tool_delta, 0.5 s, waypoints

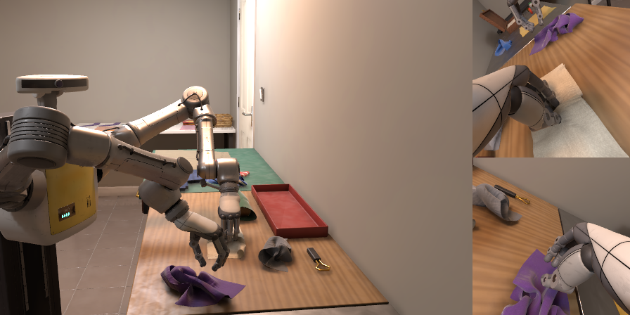R -65 497 1037, 10 99 5, 97 -8 -23, 22, tips 15 31 135, 25 70 135, 7 70 135, -11 70 131. L -30 554 1328, 0 100 0, -12 0 99, 7, tips 16 -37 135, 25 -65 135, 7 -56 136, -11 -52 131. Base. Camera 571, 0 21 98, 100 -1 0

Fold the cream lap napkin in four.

R500501500500500500501t500500500 L500500504500500500493t504466486i497515494m499509495r500497500 B500500500
